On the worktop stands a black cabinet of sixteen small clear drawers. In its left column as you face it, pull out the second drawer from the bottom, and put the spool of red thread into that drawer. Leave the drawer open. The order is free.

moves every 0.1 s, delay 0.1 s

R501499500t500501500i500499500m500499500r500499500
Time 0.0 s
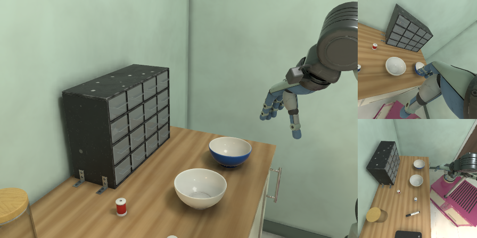C522 R545561395500600500463500593080t513490603i518589604m503590605r489590602l476588586e641576364

R503496497502498500500t500509501i500491501m500491500r500491500l500493504
R506490493504495500500t500511501i500487501m500488500r500488500l500491504
R511482488507491499500t500515501i500486501m500488500r500489500l501491504
R516475485510488499500t500513500i500488500m500488500r500488500l501491503
R519472485511485498500t500512500i500489500m500488500r500488500l500489502
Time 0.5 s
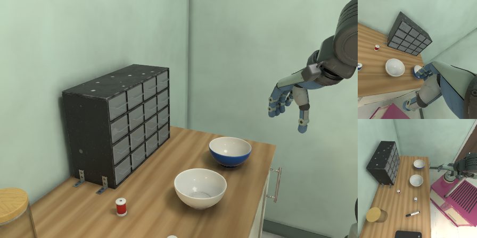C522 R548556392500600507454494589061t513503605i518575606m503577605r490578602l477579590e643576364

R519471487511484497500t500512500i500490500m500488500r500488500l500485501
R517472490510485497500t500503500i500497500m500495500r500494500l500493500
R516473492510485497500t501511498i500495499r500495500l500496500
R515473496510484496500t500502500i500496500m500496500r500496500l500498500
R514475499510484495500t500503500m500495500r500496500l500497500
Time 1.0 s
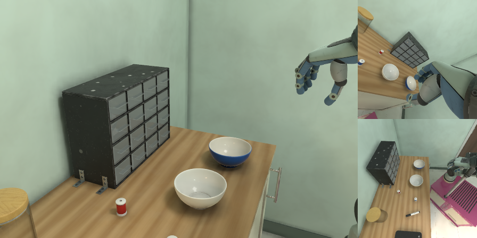C522 R557540387500596527430480569036t513517604i518564605m503566605r490565602l477565592e652572367

R512476502510484495500t500498501i500500501m500497500
R509478504510484496500t501515497i500493498m500497499
R507480508509484495500t500501500i500499500m500499500
R505481510509484495500
R502484513510484495500
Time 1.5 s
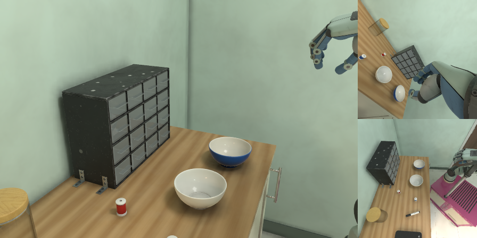C522 R562528390498590545411478540024t513523604i518558605m503561605r490561602l477563592e659566375

R501487514510484495500
R498490516509485495500
R495493519510485494500
R492497520510485494500
R490500521510484494500
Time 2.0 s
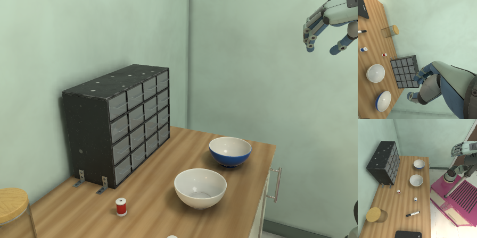C522 R560522399491580559402483509030t513518604i518560606m503561605r490561602l477563592e665559386

R487504522510484495500
R484508522510485495500
R481512523511485494500
R478515524511485494500
R476518524511485494500
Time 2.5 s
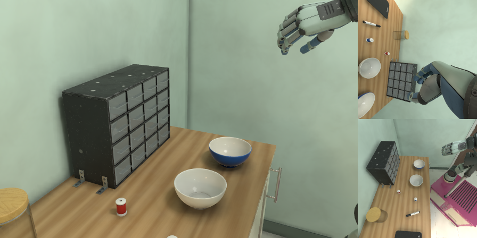C522 R551526412481569570403495478030t513518604i518560606m503561605r490561602l477563592e670554398

R474522523511485494500
R471525522511486494500
R469527522511486495500
R468530522511486495500
R467533521511486494500
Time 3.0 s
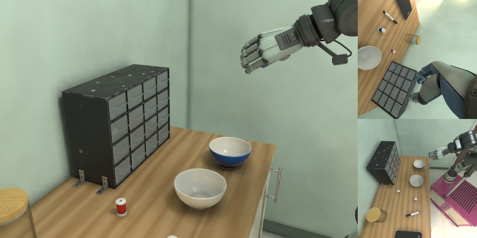C522 R535540425467556576413513453030t513518604i518560606m503561605r490561602l477563592e668549411

R466535521512486494500
R465536520512486494500
R465537518512486494500
R465537517512486494500
R465538516512486494500
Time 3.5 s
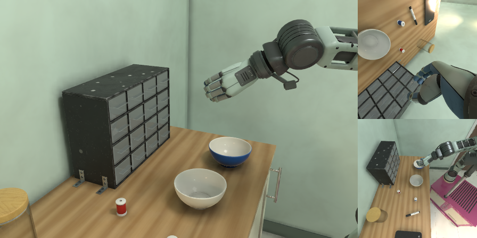C522 R516559436453544577430535437030t513518604i518560606m503561605r490561602l477563592e658545427

R465538515512487494500
R466537514512487494500
R467535513513486494500
R468534512513486495500
R469534511512487495500
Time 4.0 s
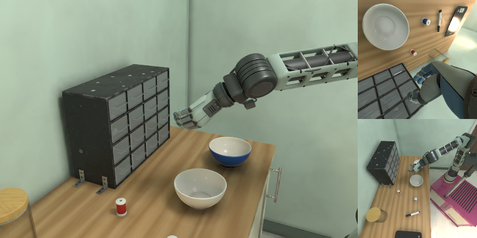C522 R496579444438532572452557433030t513518604i518560606m503561605r490561602l477563592e639545449

R470532510512487495500
R471531509513486495500
R473529508513486496500
R474528508512487496500
R474527509512487496500
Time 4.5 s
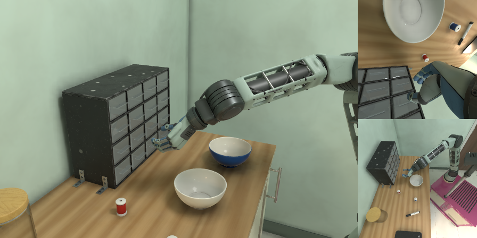C522 R479597449423523560475576440030t513518604i518560606m503561605r490561602l477563592e621551465

R474528509512487497500
R479523507510489498500
R485516504508492499500
R492508502504495500500
R498503501501498500500
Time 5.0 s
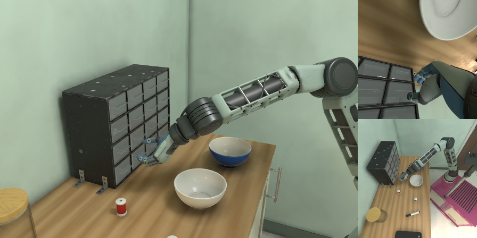C522 R468609452414516548490587451030t513518604i518560606m503561605r490561602l477563592e607558474

R501499500
hold
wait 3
R502497499
hold
hold
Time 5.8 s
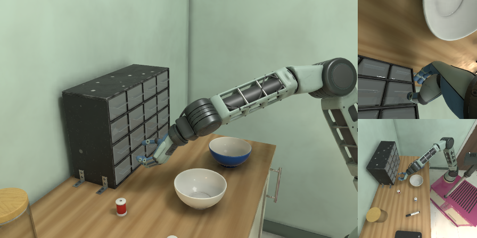C522 R467609453413516547490587451030t513518604i518560606m503561605r490561602l477563592e606559474

R501499500501500500500i500498500m500499500r500499500l500499500
R498501501505499499500t500502500i500497500r500497500l500497500
R495502503509498499500t500509498i500494498m500497499r500496500l500496500
R492503506513497498500t500501500i500498500m500499500e489506500
R490503507516496498500t500506499i500496499m500498499r500497500l500497500e487507500
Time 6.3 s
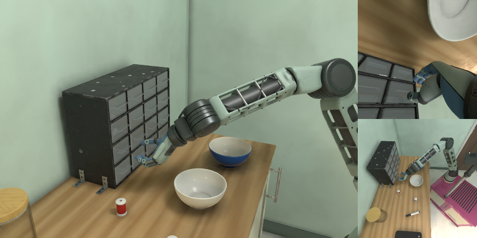C522 R466610453413514547492590457026t513520604i518557605m503560605r490559602l477560592e605559474

R488504507517496498500t500499501i500500501m500498501
R488503506518496498500t500502500i500499500m500499500r500497500l500497500
R489502507518496498500t501508498i500496499m500497499l500498500
R488501507517496498500t500500501i500499500m500499500
R487500506512497498500t500504499i500497499m500498500
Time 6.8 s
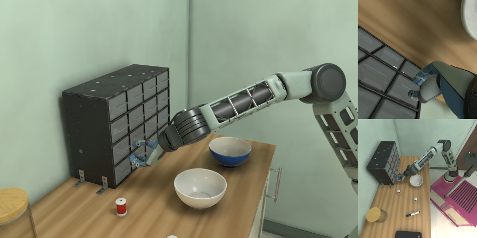C522 R460612458409504542498599488018t513525604i518554605m503557605r490555602l477556592e598563472

R487500506506499499500t499498501i500499501m500498501r500496500l500497500
R490500505503500500500t500503500i500497500m500496500r500495500l500495500
R494498502i500497501m500495500r500495500l500495500
R498498500i500496500m500495500r500494500l500495500
R500499500t500503500i500496500m500495500r500495500l500495500
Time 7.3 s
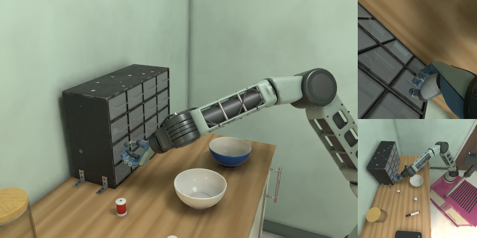C522 R453612460408500540500600500011t513528604i518551605m503553605r490550602l476552592e592566472

Ri500494500m500495500r500494500l501495500
Rt499503500i500495500m500495500r500499499l501495500
Rt499503500i500498500m500495500r500500499
Rt500503500i500500499m500495500
Rt500503500m500500499l500499500
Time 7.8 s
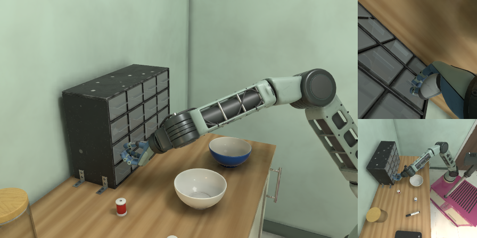C522 R453613461408500540500600500002t512531604i518546606m503546606r489547602l477545592e592567472

Rt500504500
Rt500502500m500498499l500499500
Rt501506497i499494498m500494498r500499499l500497500
R503498499t502514494i499490496m500491497r501497499
R507498497t503519491i499487495m501490496
R514498493m501491496
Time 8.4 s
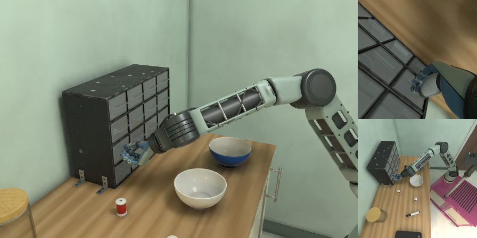C522 R453613461408500540500600500000t513535604i517546605m503546606r489547602l477542592e592567472

R523498489
R531498486
R536498484
R538498484t502518491r500497499
R536498484
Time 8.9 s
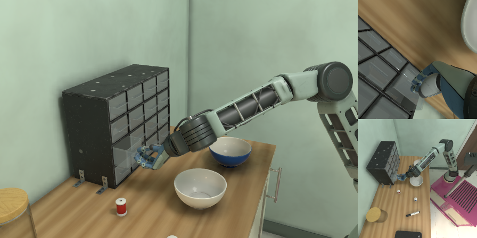C522 R466613455408500540500600500000t513535604i517545605m503546606r490546602l477541592e602559468

R530498486e524487491
R522498490
R512499494
R505499498
hold
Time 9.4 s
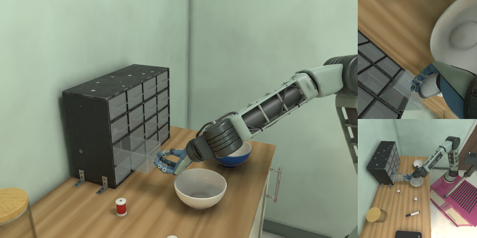C522 R480613449408500540500600500000t513535603i517545605m503545606r490546602l477541592e614553463

hold
Rt502514494i500492497m500494497r500498499
Rt500505498i500497499m500498499r500499500
Rt500499500i500501500m500501500r500501500l500501500
Rt500498500i500502500m500502500r500502500l500503500
Rt500497500i500503500m500503500r500504500l500504500
Rt500496500i500504500m500504500r500505500l499504500
Rt500495501i500505500m500506500r500505500l500512500
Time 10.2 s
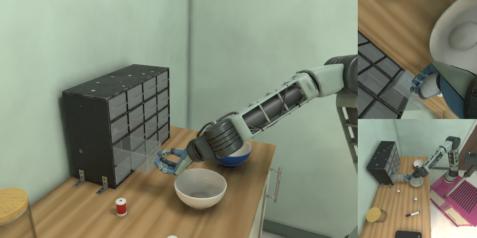C522 R480613449408500540500600500003t512532604i518547605m503548606r490548602l477543592e614553463

Rl500510500
R501499499m500502499l501506500
Rt500498500l500503500
R502498498t500496500i500503500m500502499r500503500l500504500
R506493494498502500500t500495500i500504500m500504500r500504500l500505500
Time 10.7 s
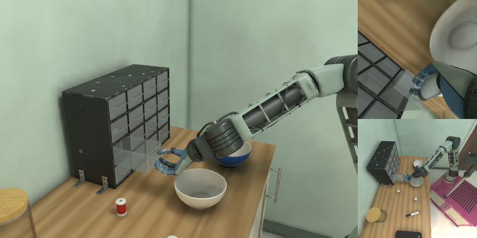C522 R480613449408500540500600500012t512527604i518552605m503553605r490553602l477554592e614553463

R511488491495504500500
R510483489491508499500t500492500i500507500m500508500r500507500l500507500
R506480488488512499500t500496500i500504500m500503500r500504500l500503500
R502478488486514499500t500489500i500510500m500510500r500510500l500509500
R500477489486514499500t500497500i500503500m500502500r500503500l500503500
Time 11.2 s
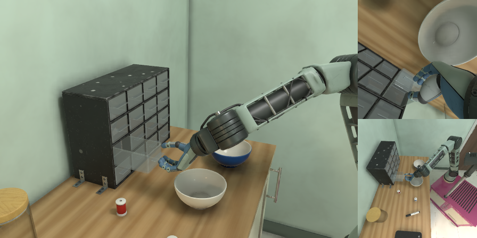C522 R483606445414507550500599487027t512519604i518559605m503560605r490560602l477562592e616552461

R498477490486513499500t500490500i500510500m500510500r500510500l500510500
R497477490486513499500
R496477490486513499500
R495478490486513499500
R494477490486514499500
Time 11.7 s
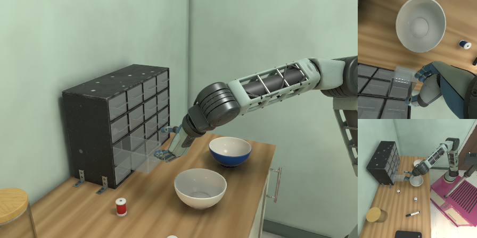C522 R482595440429524566496592462048t512509605i518570605m503570605r490571602l476572592e609554460

R493478490486514499500
R492479491487513499500
R490479491486513499500
R489480490486514499500
R488482490487513499500
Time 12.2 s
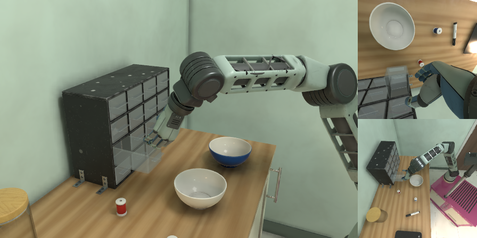C522 R478584435448545573486579441050t512508605i518571605m503571605r490571602l477572592e597560458

R485484490486513499500
R483487490486514499500
R481492490487513499500
R480497491487513499500
R481504493486514499500
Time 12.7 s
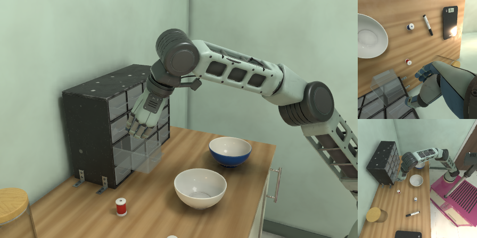C522 R470577430468565569470562428050t512508605i518571605m503571605r490571602l477572592e579572449

R482509494486514499500
R485512496487513499500
R486515496487513499500
R488516498486513500500e485519495
R489518498486514499500
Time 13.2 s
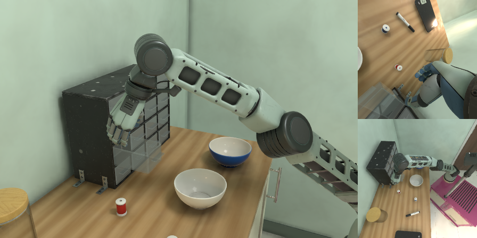C522 R461584426486582556452544424050t512508605i518571605m503571605r490571602l477572592e563590435

R492516500486514499500
R492519498486513499500
R494518501486513499500
R495519500486513499500
R495520500486513500500
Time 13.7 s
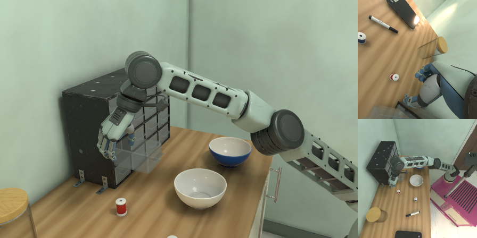C522 R456595425500594534434525429050t512508605i518571605m503571605r490571602l477572592e562590446

R496520501486513500500
R497520501486513499500e507497531
R498520501486514499500
R498521501486514499500
R499520501486513499500
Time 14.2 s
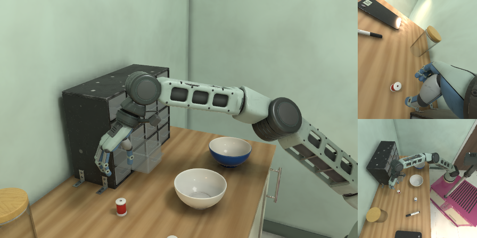C522 R453607425507599507418510444050t512508605i518571605m503571605r490571602l477572592e567587463

R499520502487512499500
R500517501488511500500
R501512500491508500500
R502507500495505500500
R501502500498502500500
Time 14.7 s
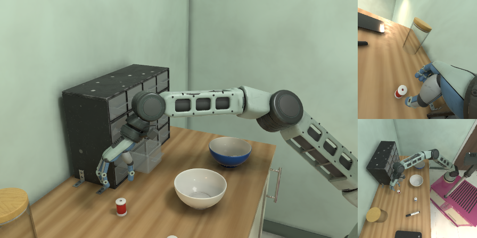C522 R452617425508598483408501462050t512508605i518571605m503571605r490571602l477572592e572585474

R501499500
hold
hold
R502502496503504501500t501501500r500498500l500498500
R504505491506508502500t501506500i500497500m501499500
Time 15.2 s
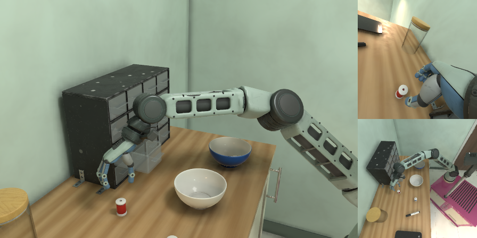C522 R452619425507598481407500464050t512508605i518571605m503571605r490571602l477572592e572585475

R505509487509511502500t500502500i500498500m501498500
R505513489510513502500t500504500i500497500r500496500l500496500
R504516492510513503500i500497500m500497500l500497500
R503518495509511503500t500503500i500498500m500499500
R501520497506507502500t500507499i500496500m500498500
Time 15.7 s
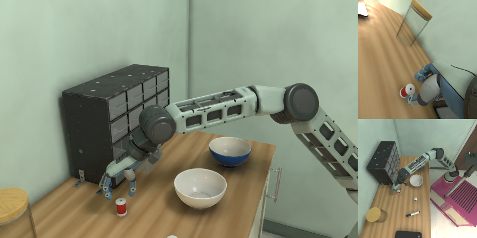C522 R454626421501600496401500485042t513513605i518567605m504568605r490567602l477568592e578576464

R501519499t500504500i500495500m500495500r500495500l500496500
R501514500t500504500i500495500
R501508500t500503500i500495500m500495500r500495500l500496500
Rt500503500i500495500m500495500r500495500l500496500
Rt500503500i500495500m500495500r500495500l500496500
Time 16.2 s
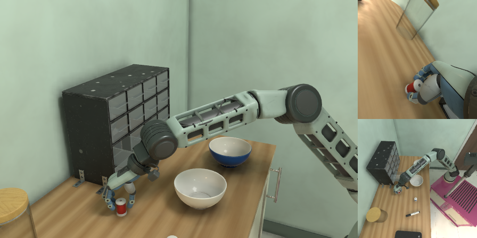C522 R454634421500600500401500489030t513519604i518561605m504562605r490561602l476563592e578575461

Rt500503500i500495500m500495500r500495500l500495500
Rt500503500i500495500m500495500r500495500l500495500
Rt500504500i500495500m500495500r500495500l501495500
Rt500504500i500495500m500495500r500495500l501494500
Rt500504500i500495500m500495500r500495500l500494500
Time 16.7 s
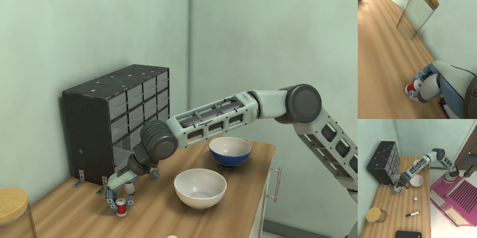C522 R454634421500600500401500489018t513523604i518553605m504555605r490553602l477556592e578575461

Rt500504500i500495500m500495500r500495500l500495500
Rt500504500i500494500m500495500r500495500l500494500
Rt500501500i500498500m500499500r500495500l500495500
Rt500506498i500497498m500499499
Rt501511497i499495498
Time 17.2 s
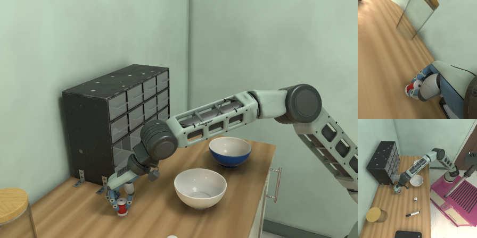C522 R454634421500600500401500489012t513524605i518549606m504550606r490546602l477547592e578575461

Rt501513496i499494498m500497499
Ri499494498m500497499
Ri499492497m500495498r500498500l500498500
R503494499
R505487498t500509498i500493498
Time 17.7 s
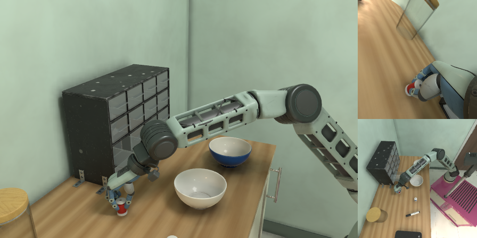C522 R454634421500600500401500489009t513527604i517549605m503551605r490544602l476546592e578575461

R508476497500502500500t500507498i500495498m500496498e507494499
R510466496500505500500m500497499
R513457494500507500500
R515452493500509500500i500495499
R515451494500510500500
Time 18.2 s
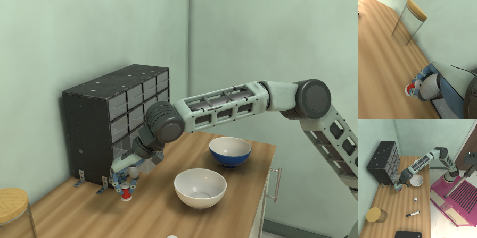C522 R458618419500600500400500497010t513527604i518548605m503551605r490543602l476545592e583570458

R515451496500510500500
R515451501500510500500
R515452508500510500500
R513461521500510500500
R510470533501510500500
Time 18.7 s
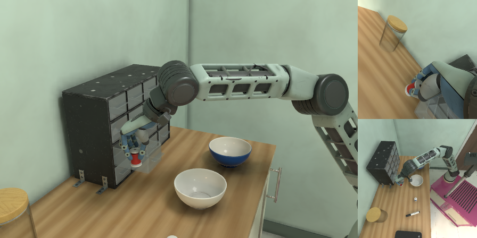C522 R466592420500600499401500516010t513527604i518548606m503551605r490543602l476545592e590564451

R506483543501510500500
R503494547500509500500
R501503546500509500500
R499509542500509500500e503500515
R496518529500507500500
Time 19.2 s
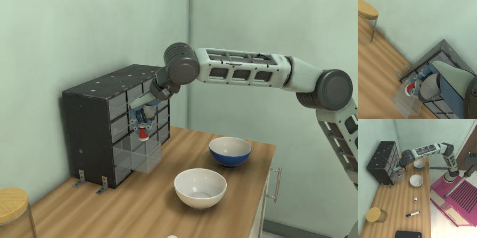C522 R468588444500600500406500534010t513527604i518548606m503551605r490543602l476545592e594562456

R494527517501505500500
R494530507501503500500
R494530503
R495529502
R496526502
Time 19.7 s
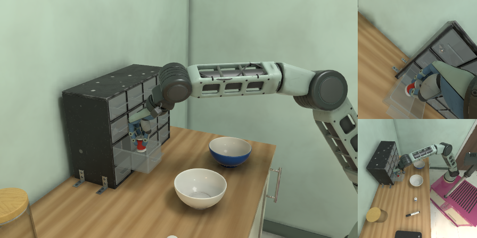C522 R464603451500600500408500540010t513527604i518548606m503551605r490543602l476545592e593563459

R497520501
R498516501
R499510500
R500505500
R500501499
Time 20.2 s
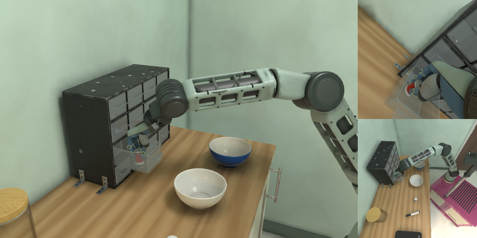C522 R462613452500600500408500540010t513527604i518548606m503551605r490543602l476545592e591564460

hold
hold
hold
Rt500504499i499497499m500498499
Rt501500500i500499500m500499500
Rt500498500i500502500m500502500r500502500l500502500
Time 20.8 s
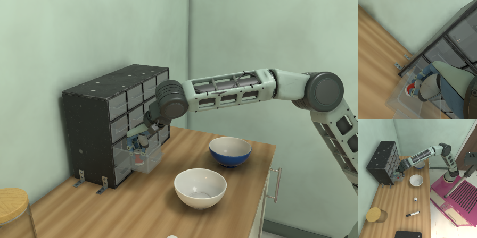C522 R462613452500600500408500540010t513527604i518548606m503551605r490543602l476545592e591564460

Rt500497500i500503500m500503500r500503500l500503500
Rt500497500i500504500m500505500r500505500l500505500
Rt500493500i500511500m500508500r500508499l500510500
Rt500492500i500513500m500510500r500517500l500515500
Rl500512500
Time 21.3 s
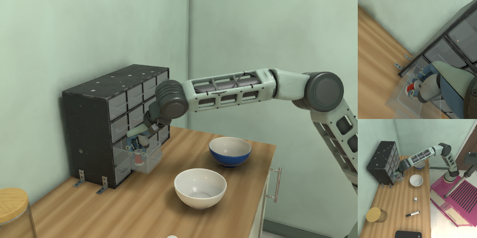C522 R462613452500600500408500540019t513522604i518553606m503556606r490548602l476550592e591564460

Ri500505500r500511500l500509500
Rl501506500
Rr500502500
hold
R502496500t500499500
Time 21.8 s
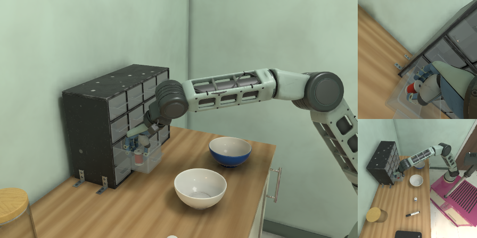C522 R462613452500600500408500540035t513516604i518563606m503563605r490563602l477565592e591564460

R503492499
R504484498
R505475497
R509467496t500492500i500508500m500508500r500508500l500508500
R514461494t500484500i500516500m500516500r500515500l499515497
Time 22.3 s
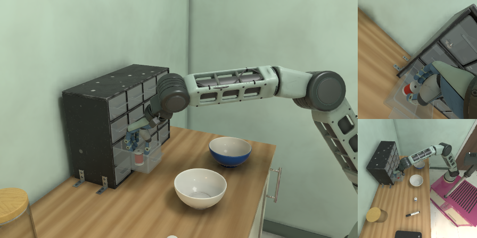C522 R463607452500600500408500540035t513515604i518563606m503563605r490564602l477566592e592564460

R521460491t500482500i500519499m500518499r500515500l499516496
R527462487m501513499r500513500l500510496
R529466487
R528471488m500502500
R523479490t500499500
